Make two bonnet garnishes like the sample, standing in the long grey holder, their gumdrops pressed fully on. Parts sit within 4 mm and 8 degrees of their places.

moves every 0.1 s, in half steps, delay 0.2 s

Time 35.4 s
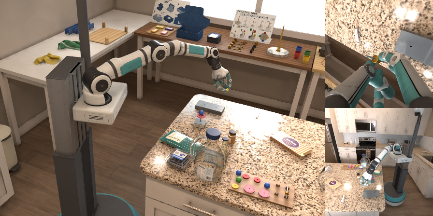C531 R610750736547587487463533587039t500528599i514493649m518525647r485520647l486494649e499672687

R422516518449478488500
R424520519450476486500
R427530522452474486500
R433538523454474487500
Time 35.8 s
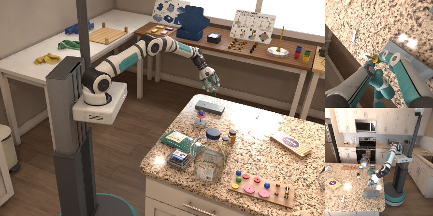C531 R594753739557574465454564562039t500528599i514493649m518525647r485520647l486494649e490667696

R442546521462476487500
R453552517472480489500
R471546508483488494500
R487536501
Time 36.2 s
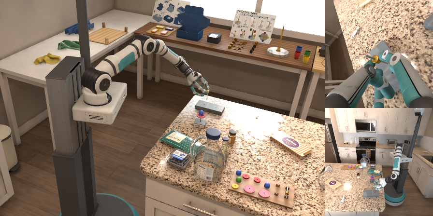C531 R581762744571555457453583529039t500528599i514493649m518525647r485520647l486494649e482670704

R497518497
hold
hold
hold
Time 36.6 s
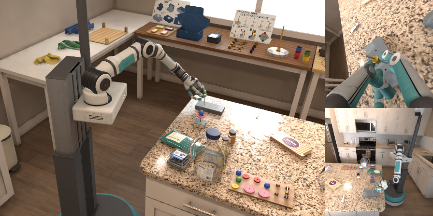C531 R579768745574552456454586523039t500528599i514493649m518525647r485520647l486494649e481676707

hold
hold
R499496498
R500496498
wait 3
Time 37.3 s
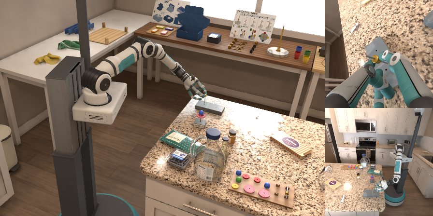C531 R579768745574552456454585523039t500528599i514493649m518525647r485520647l486494649e481676707

R501504504504500501500
R505510512510500502500
R509516513511500505500
R509516513511498505500
R504516507508498502500
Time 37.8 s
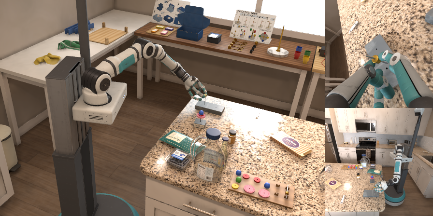C531 R580770747573554458453584526039t500528599i514493649m518525647r485520647l486494649e481677707

R499514504504500501500
R498508500t500500501
R498500500502500500500
hold
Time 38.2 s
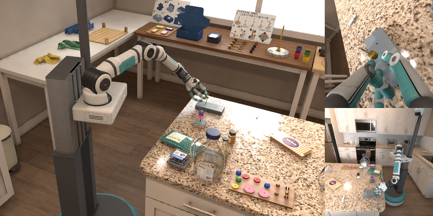C531 R582774749572558461451581530039t500528599i512494649m518525647r485520647l487494649e483680707

hold
hold
hold
hold
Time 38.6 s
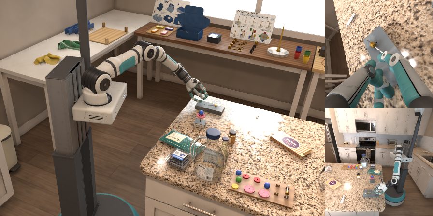C531 R582774749571558462450581531039t500528600i512494648m518525647r485520647l488494649e483681707

R497478497t500500499
R498458491500500502500
R506446466496504509500
R513448435493508519500t500500499
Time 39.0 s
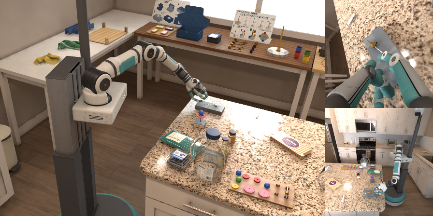C531 R582773749572558462450581531039t500528600i512494648m518525647r485520647l488494649e482679707

R514462415492510527500
R511478412491510531500
R504492431492508525500t500500501
R501498455496506518500t500500502
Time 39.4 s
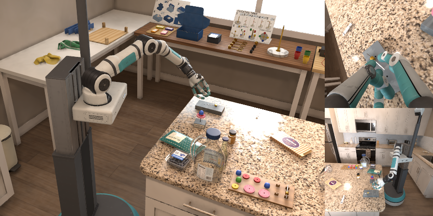C531 R584763737562565456442576530039t500528598i512494648m518525647r485520647l488494649e485669701

R497500477498504510500
R498496491t500500499
R497496497t500499500
Rt500499500
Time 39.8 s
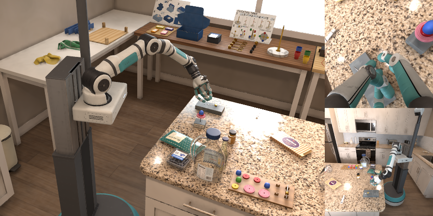C531 R585763726550571451433568530039t500528600i512494648m518525647r485520647l488494649e489667697

Rt500500499
B502506500
B506516500
Rt500500501 B511528500
B514539501
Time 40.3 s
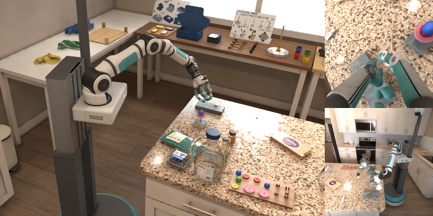C531 R585763727550571451433568530039t500527599i512494648m518525647r485520647l488494649e489667698

Rt500500502 B517548501
B520554500
Rt500500499 B522558500
Rt500500499 B522560501
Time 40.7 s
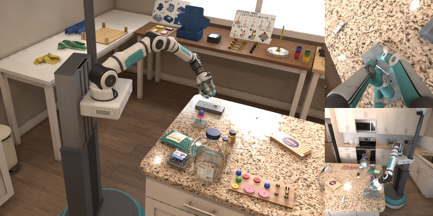C531 R593763742550571451433568530039t500527600i512494648m518525647r485520647l488494649e497667713

B522560501
Rt500500499 B521557500
B519552500
B516545500
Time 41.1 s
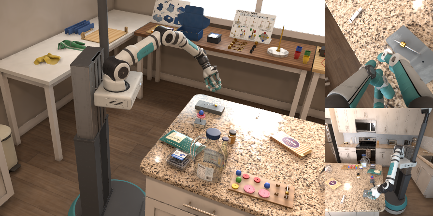C531 R606763767550571451433568530039t500528599i512494648m518525647r485520647l488494649e510667737

Rt500500501 B513536500
B509525500
Rt500500502 B505514501
hold
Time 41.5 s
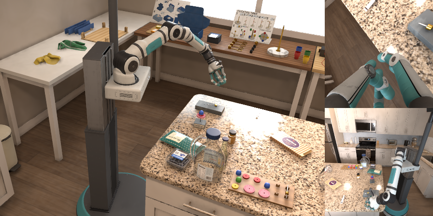C531 R617763786550571451433568530039t500528598i512494648m518525647r485520647l488494649e520666755

Rt500500499
Rt500500499
hold
Rt500500499
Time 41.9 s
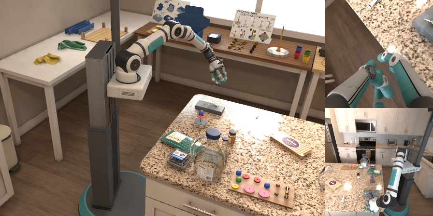C531 R618763789550571451433568530039t500528600i512494648m518525647r485520647l488494649e522666759

hold
hold
Rt500500501
Rt500500502
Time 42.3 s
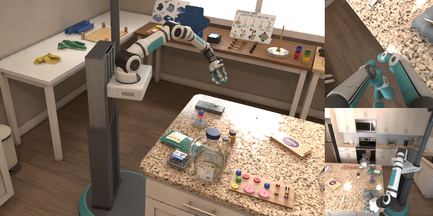C531 R618763789550571451433568530039t500528598i512494648m518525647r485520647l488494649e522667759

hold
R497496489499500504500
R496494472499502512500t500500499
R494490447499504522500
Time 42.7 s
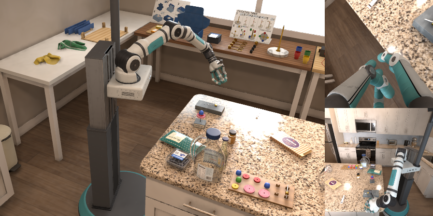C531 R618763789550571451432568529039t500528600i512494648m518525647r485520647l488494649e522667759

R490486421500504535500
R484484406503502546500
R477482402510500554500t500500499
R471482407515498557500t500499500
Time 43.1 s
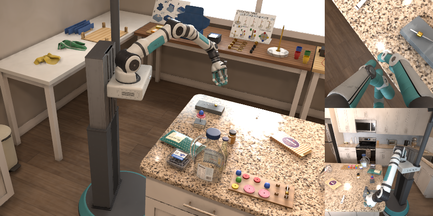C531 R617761776533580449421553531039t500528599i512494648m518525647r485520647l488494649e525662754

R467484416521496557500t500500501
R463488425528492554500
R462492435533490549500
R462496445539490544500t500500501
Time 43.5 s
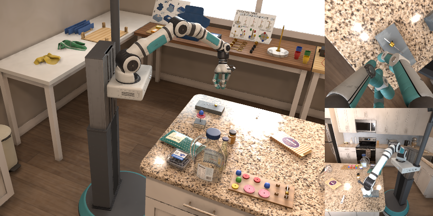C531 R610759757498592461406512532039t500528599i512494648m518525647r485520647l488494649e530655740

R466500455542488539500t500500499
R470510464543488533500
R476524472541490525500
R482534479533492516500
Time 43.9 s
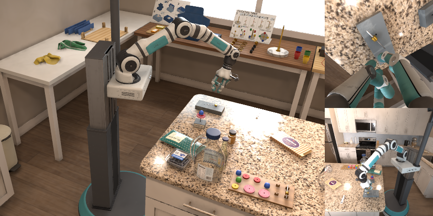C531 R602759747471595487406474521039t500528599i512494648m518525647r486520647l488494649e534651727

R488538489518496509500
R495530497
Rt500500501
R499500498
